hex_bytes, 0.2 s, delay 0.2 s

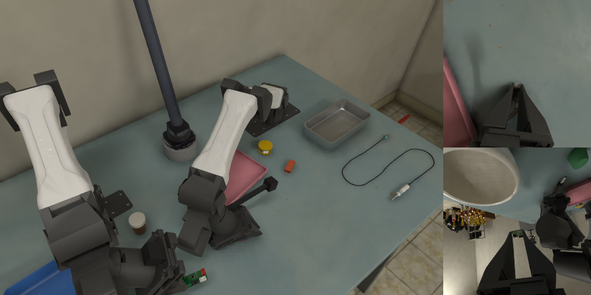R -73 622 270, 76 60 26, -31 -2 95, 21. L 84 739 446, 44 89 11, 26 -1 -96, 14. Camera 753, 0 72 69, 100 0 0

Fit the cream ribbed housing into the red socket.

800800800800800800DB18147EA80A81281980BEE8
